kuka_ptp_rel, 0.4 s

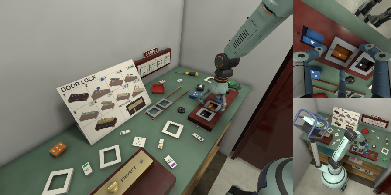R joints 22 25 117 5 31 -122, 385 -164 52, 0 0 -100, -9 100 0, 95, tips 0 -53 146, 49 29 147, -49 29 147. Torso joints 288. Base. Camera 160 465 547, 64 -48 -60, -63 -77 -6

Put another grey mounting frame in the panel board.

PTP_REL {A1 -4.96, A2 0.24, A3 -5.93, A4 -1.71, A5 5.45, A6 6.59}
GRIP(97.0)
SET_thumb({thumb_x 0.0, thumb_y 3.2, thumb_z 0.4})
SET_index({index_x -3.1, index_y -2.1, index_z 0.5})
SET_middle({middle_x 2.5, middle_y -0.9, middle_z 0.5})
